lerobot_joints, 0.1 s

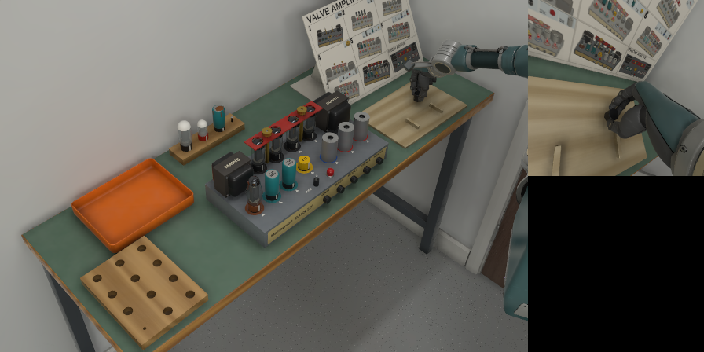R joints 46 92 -74 65 73 -36 50, 378 -756 40, -1 0 -100, 51 -86 -1, 16, tips 15 29 124, 24 60 126, 6 58 125, -9 40 59, -21 40 54. Torso joints 674. Base. Camera 267 808 1175, 26 -66 -70, -93 -36 0
{"j1.pos": 45.7, "j2.pos": 91.7, "j3.pos": -74.4, "j4.pos": 64.7, "j5.pos": 73.1, "j6.pos": -36.1, "j7.pos": 50.0, "grip.pos": 16, "thumb_x.pos": 14.7, "thumb_y.pos": 28.5, "thumb_z.pos": 124.2, "index_x.pos": 23.9, "index_y.pos": 60.3, "index_z.pos": 125.5, "middle_x.pos": 6.4, "middle_y.pos": 58.0, "middle_z.pos": 124.9, "ring_x.pos": -9.5, "ring_y.pos": 39.9, "ring_z.pos": 58.9, "little_x.pos": -21.2, "little_y.pos": 39.8, "little_z.pos": 53.8, "t1.pos": 673.7, "forward.pos": 0.0, "left.pos": 0.0, "turn_left.pos": 0.0}

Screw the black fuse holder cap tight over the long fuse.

{"j1.pos": 47.6, "j2.pos": 95.2, "j3.pos": -71.4, "j4.pos": 71.6, "j5.pos": 70.6, "j6.pos": -41.3, "j7.pos": 51.3, "grip.pos": 1, "thumb_x.pos": 15.6, "thumb_y.pos": 36.5, "thumb_z.pos": 122.6, "index_x.pos": 23.0, "index_y.pos": 55.9, "index_z.pos": 124.2, "middle_x.pos": 6.2, "middle_y.pos": 54.7, "middle_z.pos": 123.6, "ring_x.pos": -9.5, "ring_y.pos": 41.0, "ring_z.pos": 57.7, "little_x.pos": -21.2, "little_y.pos": 40.8, "little_z.pos": 52.5, "t1.pos": 673.8, "forward.pos": 0.0, "left.pos": 0.0, "turn_left.pos": 0.0}
